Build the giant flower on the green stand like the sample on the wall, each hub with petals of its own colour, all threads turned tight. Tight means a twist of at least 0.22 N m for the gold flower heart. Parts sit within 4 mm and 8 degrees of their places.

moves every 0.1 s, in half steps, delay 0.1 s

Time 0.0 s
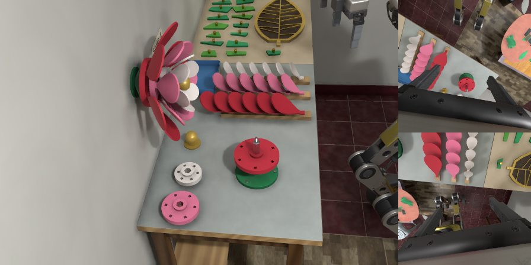C544 R583681592500600499483501598110e636651635 L587670514500600500518500402110e646638479

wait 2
R500500500498502502500
R500500498494506501500
R502498498489510502500e510502508
R501498496485512503500
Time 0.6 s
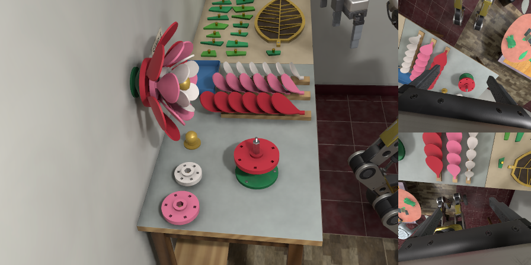C544 R583681592499600495487505599110e637651636 L587670514500600500518500402110e646638479

R503496495481516504500e521504515
R502496492477520503500
R502492490471524502500e528508520
R502490490467526503500e532510523
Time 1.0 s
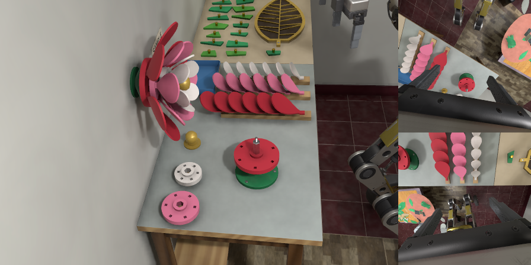C544 R584680590495598478501522598110e642653640 L587670514500600500518500402110e646639479

R503486488461530502500e535516528
R501482486455532499500e532522530
R499476484451534498500e534524530
R498468483446536494500e536530530
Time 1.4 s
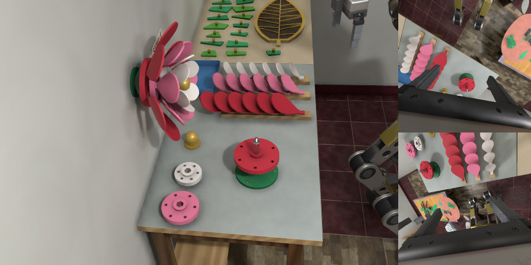C544 R584676587487586451522551583110e650657646 L587670514500600500518500402110e646638479

R498460483441538491500e534534532
R495452487434538486500e532540533
R492446490429536480500e530546533
R491440494423534475500e524552532
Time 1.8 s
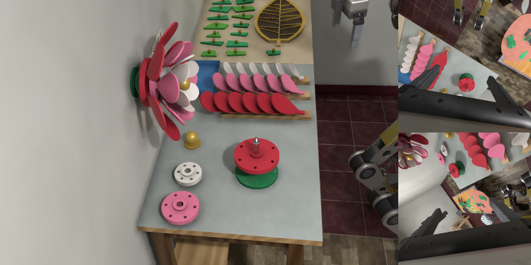C544 R583666584477556421548578541110e656665653 L587670514500600500518500402110e646638479

R490432500420532471500e520554529
R488428508418528464500e516558528
R482428517413522457500e509558524
R478430524410516452500
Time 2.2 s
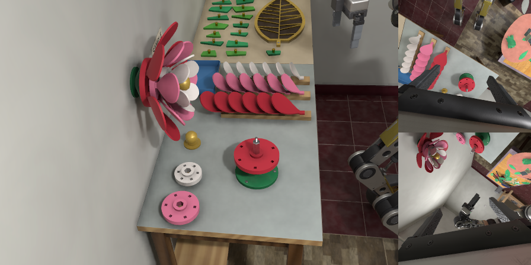C544 R580651586467509406572567481110e660677659 L587670514500600500518500402110e646638479

R473436529409510446500
R469444532408502441500
R463456531410496435500e477562511
R456470523413488430500e468558507
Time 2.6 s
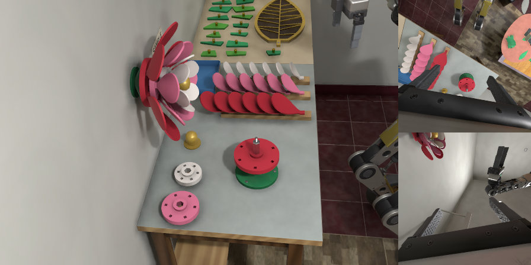C544 R574639592458464417588506453110e657691662 L587670514500600500518500402110e646638479

R450484512418480427500e460550504
R445500498422476424500e455538499
R445516480427472421500e452532494
R447530460434468418500e445528490
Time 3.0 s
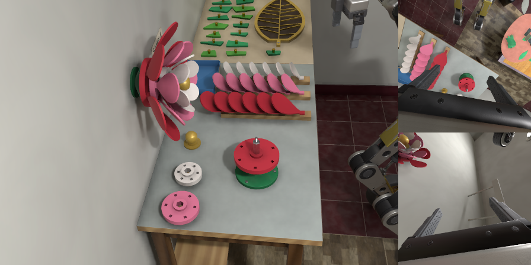C544 R563638591445449434576436486110e648700662 L587670514500600500518500402110e646639479

R451544440441466414500e444518486 Le500500500
R454558427447464407500e445506482
R456582409446464390500e443494480 Le500498498
R463606404450470383500e445486478 Le500500498
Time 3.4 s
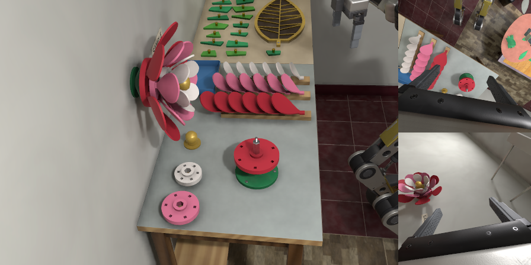C544 R553651575431467435514406532110e636702658 L587670514500600500518500402110e646638479

R479614418458480382500e456482478
R496624425466488382500e460476477
R515628432477496387500e462474477
R533626442486504393500e468468479
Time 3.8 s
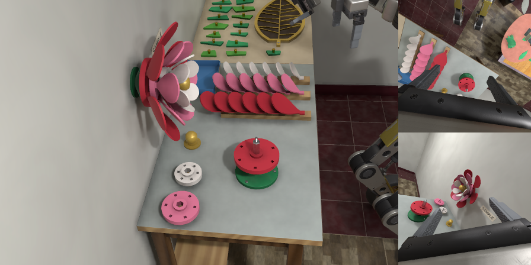C544 R552677559429514431439440551110e627697654 L587670514500600500518500402110e646639479

R551622456494510396500e470466477
R561614472502518404500e474466478
R570606487511522412500e478464479
R575594502517526420500e484460480
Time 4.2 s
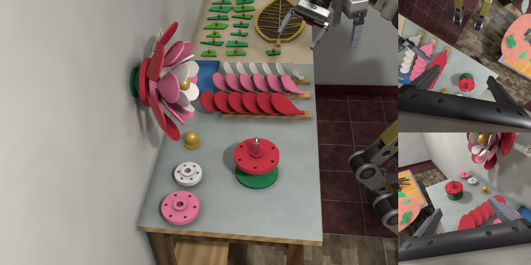C544 R564701552448560439421492560110e621690649 L587670514500600500518500402110e646638479

R577582515521530429500e486464481
R575570524524532438500e490466481
R571556532526532444500e494464482
R568544537529530453500e496466483
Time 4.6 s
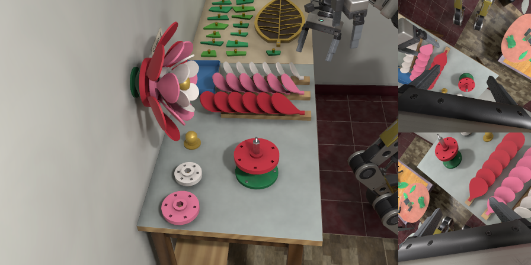C544 R580717557472588462439514578110e619682645 L587670514500600500518500402110e646639479

R561532540529528461500e495472485
R555524539528526467500e497472485
R547516537526524473500e499474487
R540510533523520478500e500478490
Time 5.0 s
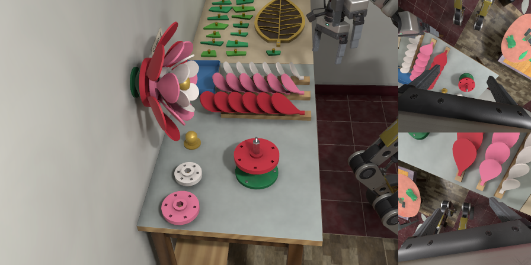C544 R592723566490599486460509591110e619676643 L587670514500600500518500402110e646639479

R532506530520518482500e502482492
R526504522515514487500e502486492
R517502516512510492500
R510500510507504495500
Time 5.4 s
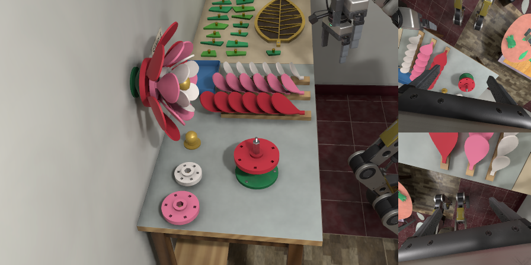C544 R598723571499600499470501596110e619673641 L587670514500600500518500402110e646639479

hold
hold
hold
B502500503
B506500510
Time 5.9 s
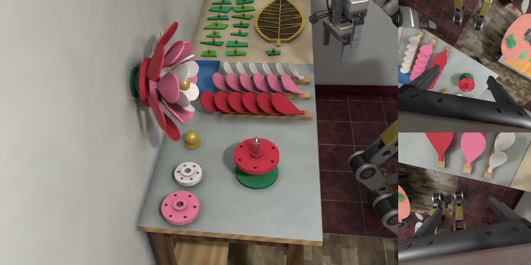C544 R598723571500600500471500596110e619673641 L587670514500600500518500402110e645639479

B510500520
B515500529
R500500498 B520501537
L498500498 B524501544
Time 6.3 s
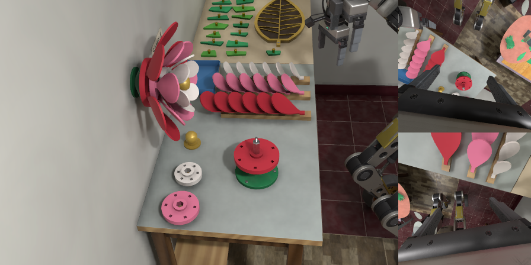C544 R591723565500600500464500593110e605673634 L584670507500600500524500403110e644639474

R498500498 B528501552
L500500498 B532502559
B535502565
B538502570
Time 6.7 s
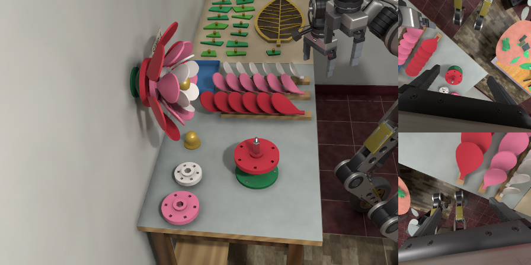C544 R576723546500600500450500586110e576673615 L578670487500600500540500408110e643639465

B540503574
B542503578
R500500498 B543503581
R500500498 B544503582
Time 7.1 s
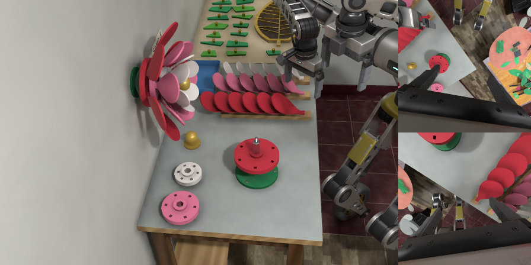C544 R560723516500600500432500573110e544673583 L575670459500600500559500419110e643639452

B544504583
L502500498 B545504583
L502500498 B544504582
B543503579
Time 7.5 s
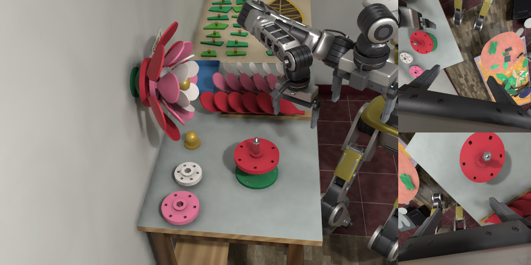C544 R551723479500600500416500554110e519673540 L579670428500600500577500437110e647639438

B541503576
B539502572
B536502568
B533502562
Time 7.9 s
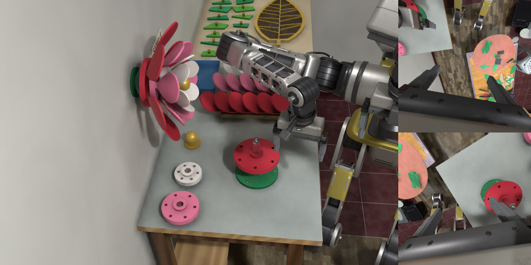C544 R550723446500600500406500534110e505673499 L589670402500600500590500455110e653639427

B529502556
R500500502 B526501548
L500500502 B522501541
L498500502 B518501533
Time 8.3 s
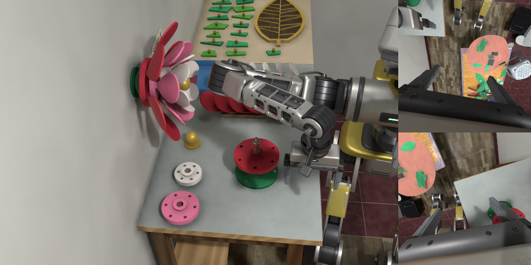C544 R554723422500600500402500518110e502673470 L600670385500600500595500470110e659639421

B513500524
B508500515
R497500503 L497500503
B500500498
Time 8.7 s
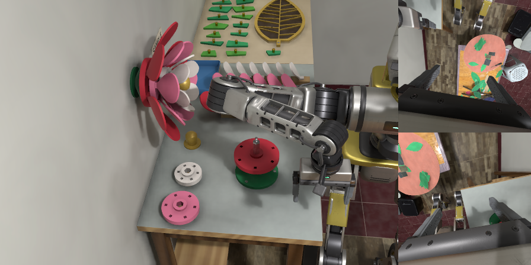C544 R557724413500600500401500512110e502673460 L605670379500600500597500477110e661639419

B500500491
R500500500 B500500485
B500500478
R500500500500502500500 B500500471
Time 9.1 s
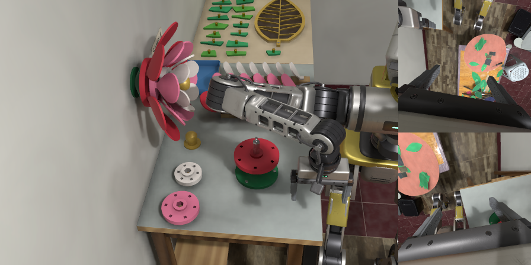C544 R555724415500600500401500515110e501673465 L602670380500600500596500473110e658639418

L498498500 B500500465
L498500500 B500500459
B500500453
R500500502 B500500447
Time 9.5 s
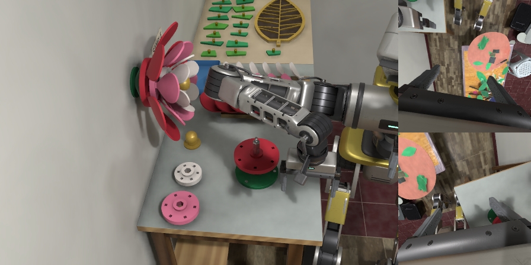C544 R548724424500600500404500527110e500673480 L591670383500600500593500463110e651639414

B500500442
B500500437
B500500432
B500500429
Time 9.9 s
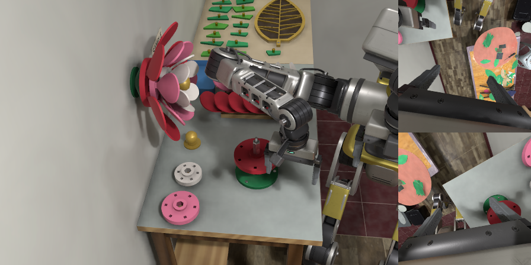C544 R540724438500600500410500543110e503673504 L574670391500600500585500447110e638639410

L498500502 B500500425
B500500422
B500500419
B500500418
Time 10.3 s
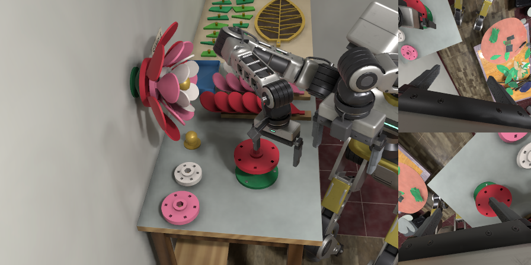C544 R533724458500600500422500563110e512673531 L555670405500600500571500429110e621639409

B500500416
B500500415
R500500502 B500500414
B500500415
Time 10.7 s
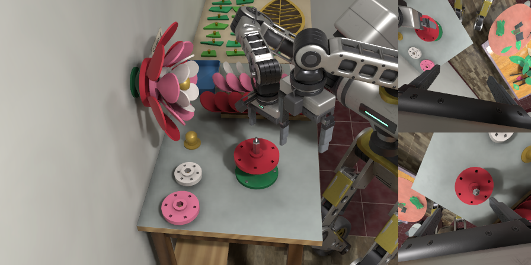C544 R530724482500600500440500580110e529673558 L539670424500600500550500414110e604639412

B500500415
B500500416
B500500418
B500500421
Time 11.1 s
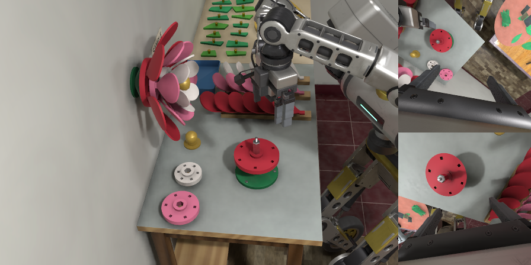C544 R534724506500600500462500593110e551673579 L528670447500600500527500404110e588639419

B500500423
B500500426
B500500430
B500500435
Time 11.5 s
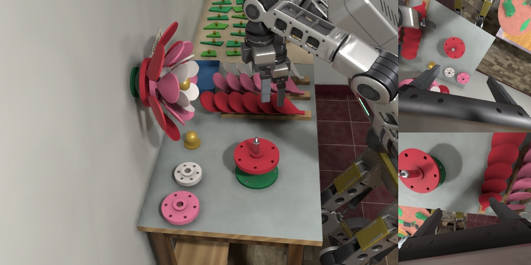C544 R543724525500600500484500599110e576673593 L523670470500600500505500400110e576639428

B500500439
L500500498 B500500444
R498500498 B500500449
B500500455
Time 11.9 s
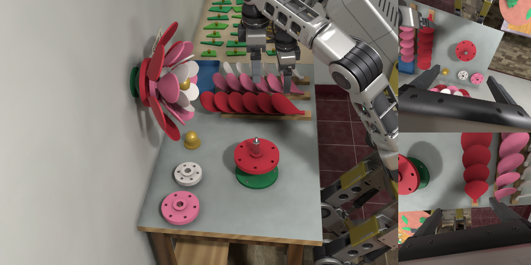C544 R552724539500600500502500600110e596673599 L524670488500600500487500401110e568639437

B500500461
B500500467
B500500474
B500500480
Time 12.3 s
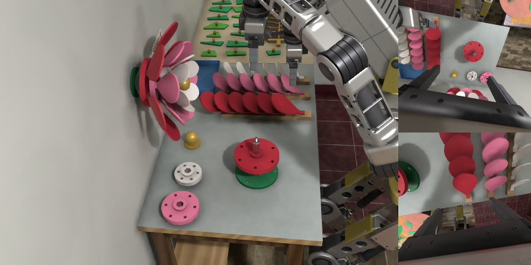C544 R559724546500600500513500599110e608673601 L525670499500600500476500403110e564639443

L498500498 B500500487
B500500494
hold
hold
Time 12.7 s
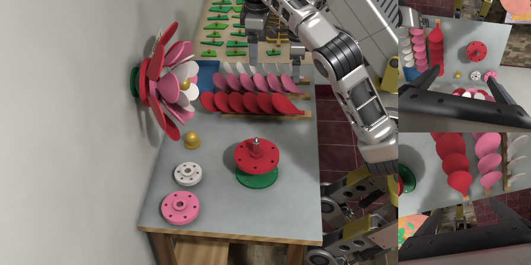C544 R562724548500600500517500599110e611673602 L526670502500600500473500404110e563639444

hold
R504516499500500500460 L496512483500486498460
R509536496500500498460 L488526461499468496460e483500453
R516564491499498496460 L478542432499444494460e464508421
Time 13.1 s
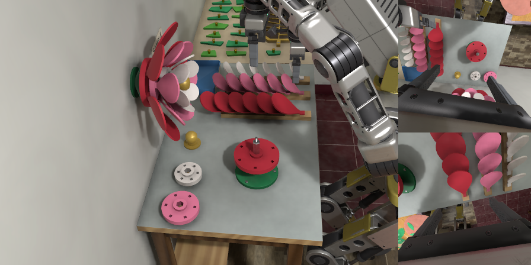C544 R562726548500600500516500599084e610674602 L525672499501600500480500402090e562638440

R523586489499498496460 L470556414500424492485e455520398
R527600489 L463562404502410490500e456530390
R527604489501498496500 L461560406502402490500e464536394
R524598491 L459556413504398491500e470542401
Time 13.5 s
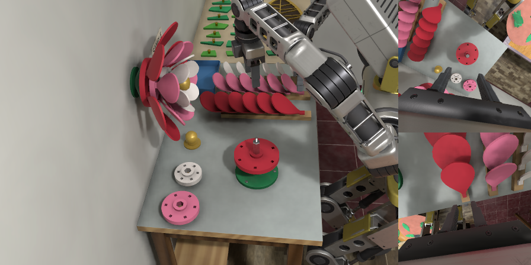C544 R567745546503600500515500599030e608681604 L519684481506600503536501407060e553644417

R518586494498500498500 L458550421506398493500e481542410
R511566496 L458542428508398493500e487544417
R506546499 L457536433507398495500e492544423
R502524500 L454534437509396498500e497546430
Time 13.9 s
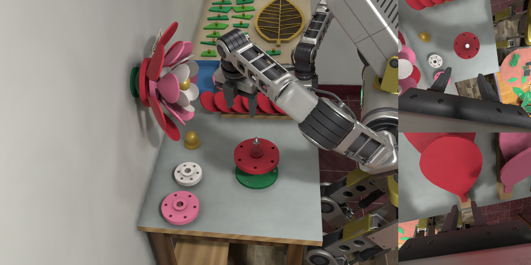C544 R570762545505600499515500599030e605687605 L510694464506599514590500457060e550654399

R500508500 L454532439508396500500e502546435
L453534435510398500500e503550437
L452538428510400502500e512548437
L452544418509402504500e515554438
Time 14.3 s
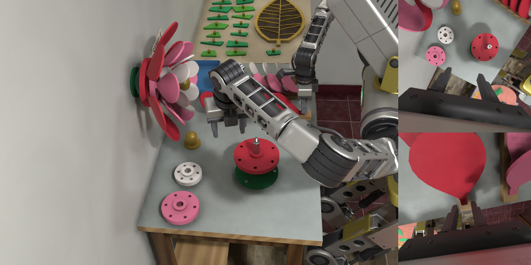C544 R571764545504600499515501599030e604687605 L500702450493598521595500531060e551664385

L454546412507406506500e519554441
L459550407507414508500e518560445
L463552404505422507500
L465554405505432507500
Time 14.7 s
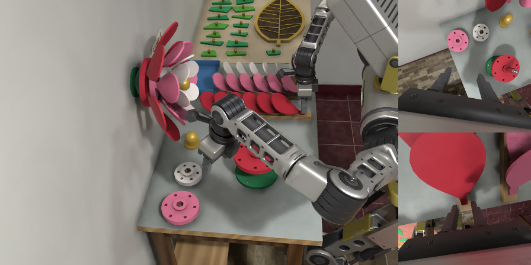C544 R571764545504600499515501599030e604687605 L490712431476596516555500584060e555677373

L471552408502440509500e523556462
L480542424501456506500
L487530446501470504500
L493514474
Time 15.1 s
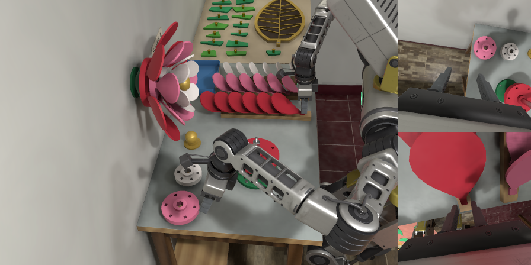C544 R571764545504600499515500599030e604687605 L485722413467594507519500598060e559686367

L498504491
L498500500498500500500
hold
L500500502500500500500
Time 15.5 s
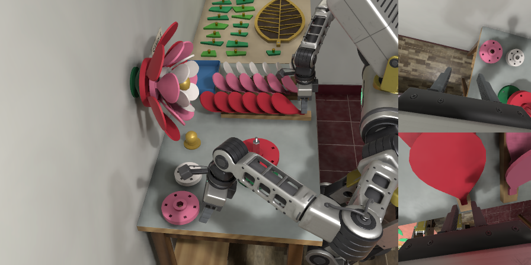C544 R571764545504600499515500599030e604687605 L484723411466594505515500599060e559686366

R500502500
R500510500502498500500
R500520498502496498500
R502522498
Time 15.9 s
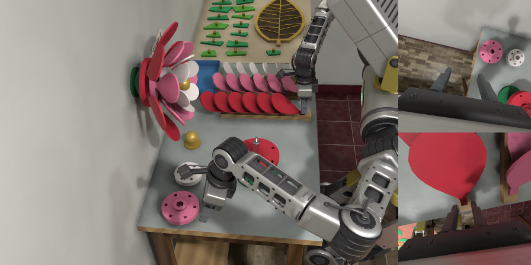C544 R571765545504600500514500599030e603688604 L484723411466594505515500599060e559686366

R502520500500498500500
R500512500
R500504500500500500479
hold
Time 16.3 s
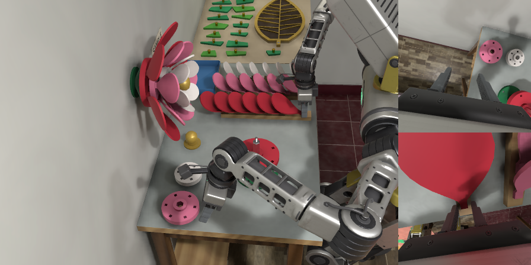C544 R571768545505600500513499599026e602689604 L484723411466594505515500599060e559686366

R500500500
hold
R500498500
R500484500
R498466500
